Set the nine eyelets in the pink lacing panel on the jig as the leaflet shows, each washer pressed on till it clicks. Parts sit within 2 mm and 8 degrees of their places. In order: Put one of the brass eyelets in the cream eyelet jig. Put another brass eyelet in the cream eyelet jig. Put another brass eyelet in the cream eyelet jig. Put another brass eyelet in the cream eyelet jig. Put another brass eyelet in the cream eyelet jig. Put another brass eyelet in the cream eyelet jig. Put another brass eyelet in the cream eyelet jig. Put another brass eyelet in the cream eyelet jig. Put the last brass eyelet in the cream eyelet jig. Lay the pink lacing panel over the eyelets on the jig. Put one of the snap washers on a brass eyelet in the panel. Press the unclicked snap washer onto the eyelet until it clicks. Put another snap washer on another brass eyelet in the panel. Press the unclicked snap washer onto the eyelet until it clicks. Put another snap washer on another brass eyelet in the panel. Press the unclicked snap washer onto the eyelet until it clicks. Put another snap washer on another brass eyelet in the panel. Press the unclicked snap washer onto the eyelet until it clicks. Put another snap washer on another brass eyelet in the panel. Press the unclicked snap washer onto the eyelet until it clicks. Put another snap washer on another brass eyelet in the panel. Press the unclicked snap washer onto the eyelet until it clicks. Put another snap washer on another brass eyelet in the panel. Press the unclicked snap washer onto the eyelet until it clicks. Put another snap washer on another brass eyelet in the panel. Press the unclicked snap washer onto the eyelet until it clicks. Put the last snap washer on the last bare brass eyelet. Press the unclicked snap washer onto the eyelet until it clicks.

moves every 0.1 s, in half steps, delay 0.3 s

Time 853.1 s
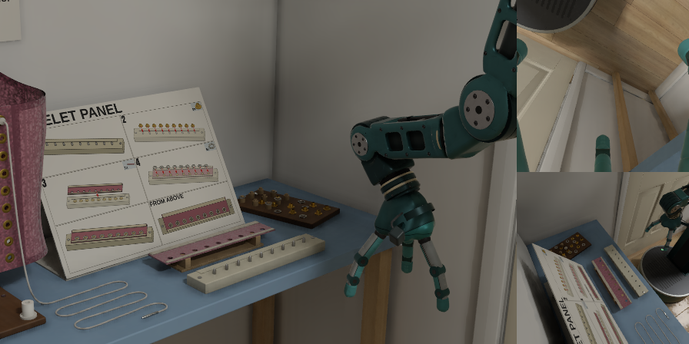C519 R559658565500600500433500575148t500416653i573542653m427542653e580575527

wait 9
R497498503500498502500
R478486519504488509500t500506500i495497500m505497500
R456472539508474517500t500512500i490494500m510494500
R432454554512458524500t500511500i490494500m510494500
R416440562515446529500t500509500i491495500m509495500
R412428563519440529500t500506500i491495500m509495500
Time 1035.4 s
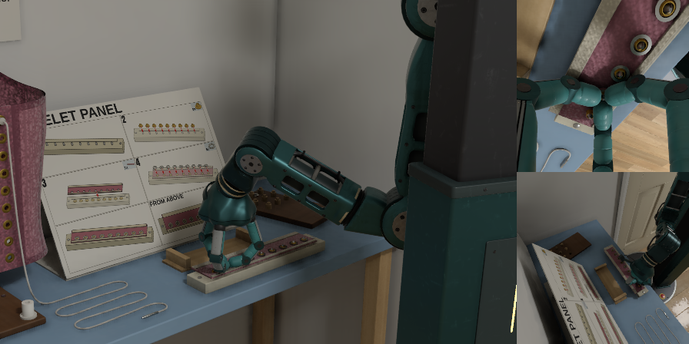C519 R487665592499600500568501426005t500489634i510506635m491505635e561631570

R502514500t500505498i492496496m508496496
R502502500
R502490502t500503499i494496497m506496497
R502482502
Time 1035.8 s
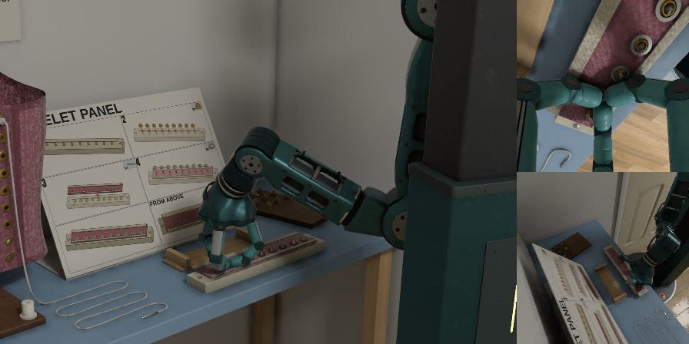C519 R487665592499600500567501426005t500490634i510506634m491505634e561631570

R501468504498506500500t500500499i499499499m501499499
R500452510497514503500t500497502i503502502m497502502
R503446530495524503500t500491502i509505503m492505502
R505450556492532502500t500486504i513508503m487507502
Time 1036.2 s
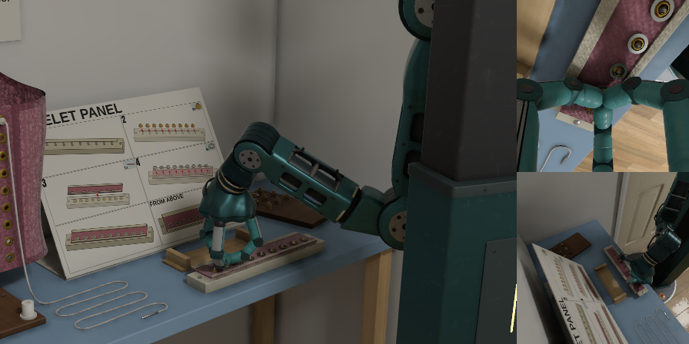C519 R488662593500600499566500425000t500491634i507504633m493504634e559631570

R508462578490538502500t500483502i516509501m484509501
R512478590489538505500t500483503i517510505m483510504
R517492594491538504500t500485507i516509511m483510511
R521498594491538504500t500485514i517510516m487507514
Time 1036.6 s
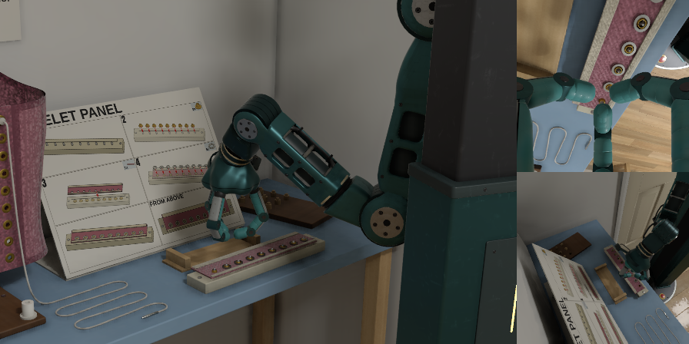C519 R488651603497600494549497413027t500477637i519511636m482510636e551630573

R525500591493538506500t500488512m492505510
R527500590493538506500i506503506m493504507
R531500591493538506500
R535500590493538506500
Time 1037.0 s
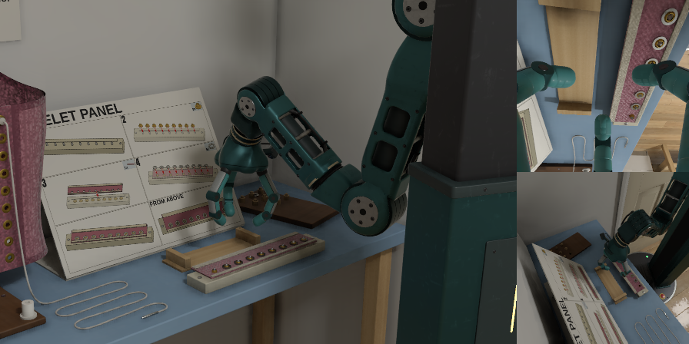C519 R492650622490599488524491403069t500458650i539523651m464521649e547628580

R537500588493538506500t500498500
R538500586493538506500
R538500586494538508500
R537500588494538508500
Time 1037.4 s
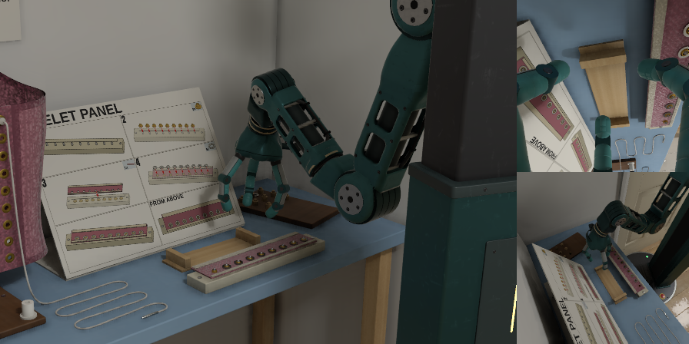C519 R499650640482597486498485401076t500455652i540523653m459523653e546626589

R531500589494538508500
R523500591494538508500
R509500592495536507500
R492500592495538507500
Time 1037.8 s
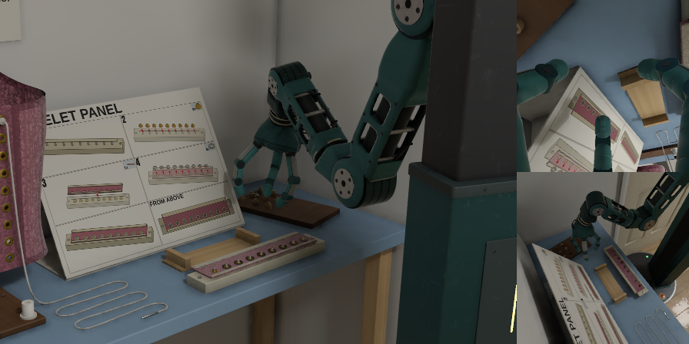C519 R506650659473595486472479406076t500454652i540523653m459523653e546623600

R475502588495538507500
R459502579495538507500
R452506566495534507500
R452510550497530507500
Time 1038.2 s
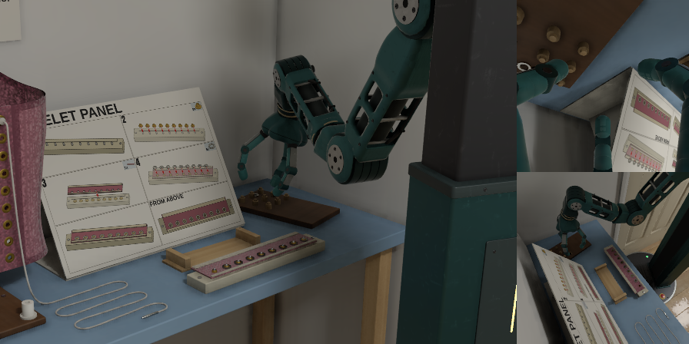C519 R505651678465593490450472418076t500454652i540523653m459523653e543615613

R464514531499522506500
R481514515
R495512503500504502500
R500506500
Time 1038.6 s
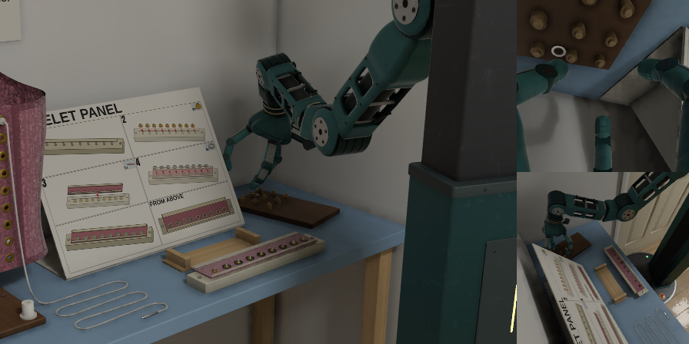C519 R495653689459591495435467431076t500454652i540523653m459523653e537607622

hold
hold
R500514500
R500526500
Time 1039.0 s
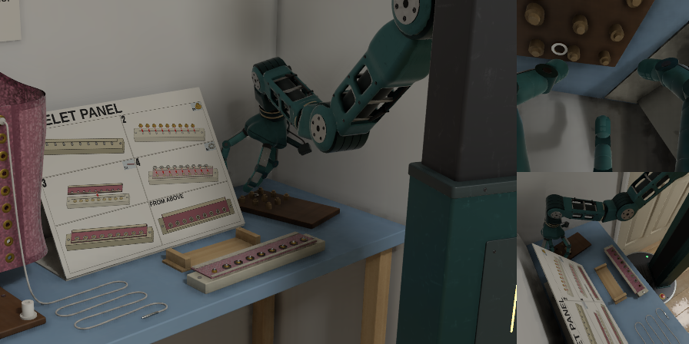C519 R495654689458591496434466432076t500454652i540523653m459523653e537607622

R500526500
R500516502
R500508500
R502506500
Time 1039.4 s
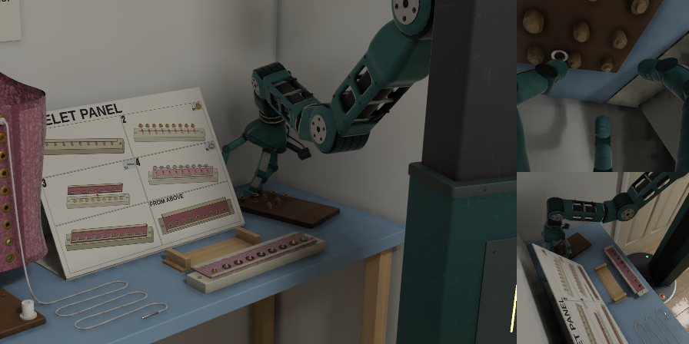C519 R495658690458591496434466432076t500454652i540523653m459523653e537607621

R506504499
R514502497
R520500489
R524500480
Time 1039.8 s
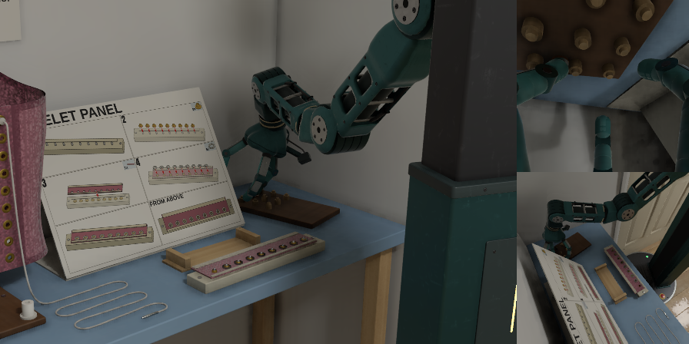C519 R495659690458591496434467432076t500454652i540523653m459523653e537608621

R526500480
R529500483
R529500483
R528500479
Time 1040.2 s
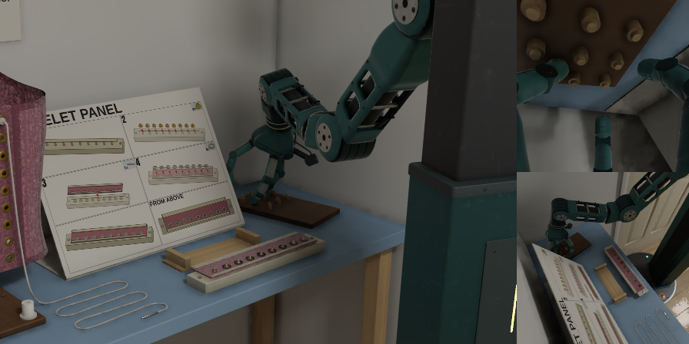C519 R500659686458591496434467432076t500454652i540523653m459523653e541612618

R526500480
R529500481
R529500483
R527500486
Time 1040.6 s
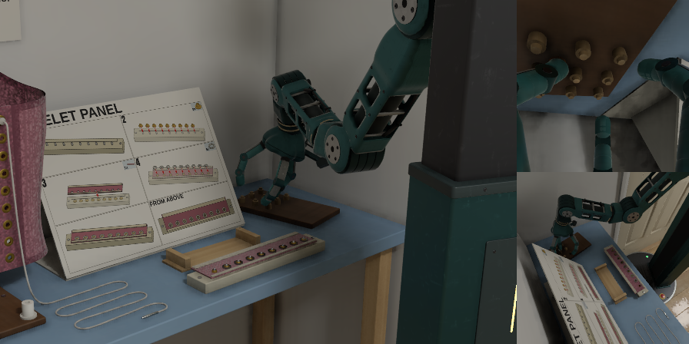C519 R506659683458591496434467432076t500454652i540523653m459523653e544615614

R522500489
R517500494
R510498498
R504496499
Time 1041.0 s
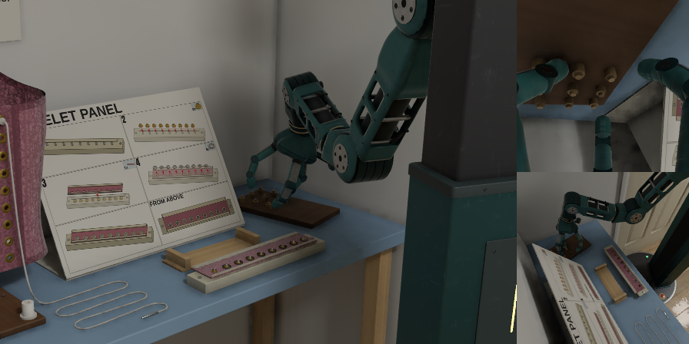C519 R511659680458591496434467432076t500454652i540523653m459523653e547618611

R500486500
R500476500
R500474500
R500482500
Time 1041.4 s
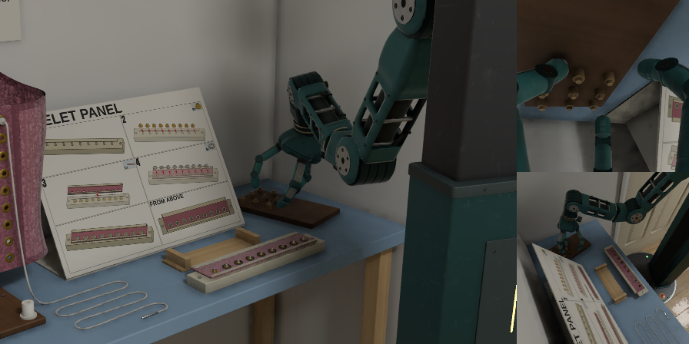C519 R512658679458591496434467432076t500454652i540523653m459523653e548618610

R498490500
hold
hold
hold
